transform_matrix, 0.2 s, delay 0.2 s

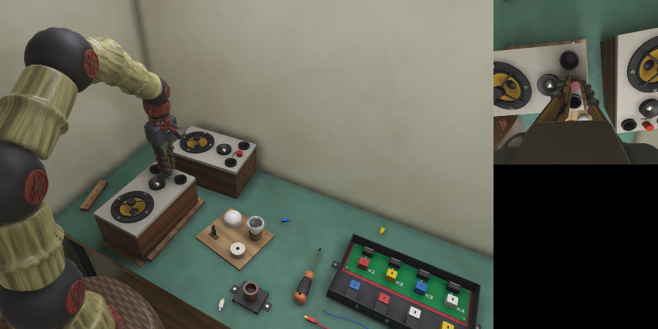R 555 275 163, 0 0 -100, 100 6 0, 20. Base. Camera -30 -477 954, 61 45 -65, 59 -81 0
matrix: -0.061 0.998 0.001 0.555 0.998 0.061 0.002 0.275 0.002 0.002 -1.000 0.163; gripper: 0.020
base: 0.000 0.000 0.000

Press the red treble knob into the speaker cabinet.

matrix: -0.061 0.998 0.003 0.555 0.998 0.061 0.004 0.275 0.004 0.003 -1.000 0.153; gripper: 0.009
